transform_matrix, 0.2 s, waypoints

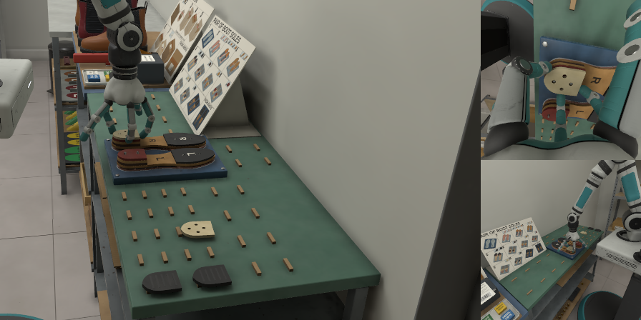R 387 146 62, -1 0 -100, 80 -60 -1, 60, tips 0 -37 147, 112 -36 129, 25 36 147, -19 27 147, -112 -37 129. Base. Camera 393 -1233 641, 19 89 -42, 98 -18 8
matrix: 0.602 0.799 -0.008 0.387 0.799 -0.602 0.005 0.146 -0.001 -0.009 -1.000 0.062; gripper: 0.060; thumb: 0.000 -0.037 0.147; index: 0.112 -0.036 0.129; middle: 0.025 0.036 0.147; ring: -0.019 0.027 0.147; little: -0.112 -0.037 0.129
base: 0.000 0.000 0.000

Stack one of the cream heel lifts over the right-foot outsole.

matrix: 0.601 0.799 -0.008 0.387 0.799 -0.601 0.004 0.146 -0.001 -0.008 -1.000 0.063; gripper: 0.069; thumb: 0.000 -0.044 0.147; middle: 0.029 0.041 0.147; ring: -0.024 0.033 0.147
